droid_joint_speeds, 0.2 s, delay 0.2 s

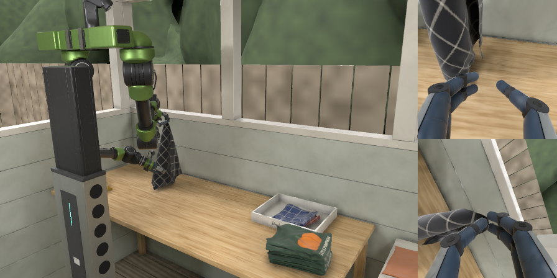R joints -42 21 101 -2 -91 46, 606 161 1241, 90 16 -42, 44 -30 84, 0, tips 0 -9 147, 12 8 148, -12 6 149. L joints -15 -21 98 56 -32 50, 470 99 958, 78 3 -63, 3 -100 0, 30, tips 0 24 145, 12 -23 147, -12 -23 146. Torso joints 837. Base. Camera -912 -1355 1659, 77 59 -25, 61 -79 -2

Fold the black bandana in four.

[0.08, -0.06, 0.10, 0.04, -0.03, -0.06, 1.00, 0.000, 0.000, 0.000, 0.000, 0.000, 0.000, 0.000, 0.000, 0.000, -0.06, 0.18, -0.24, 0.16, 0.12, -0.21, 0.76, 0.000, 0.000, 0.000, 0.000, 0.000, 0.000, 0.000, 0.000, 0.000, 0.000, 0.000, 0.000, 0.00]
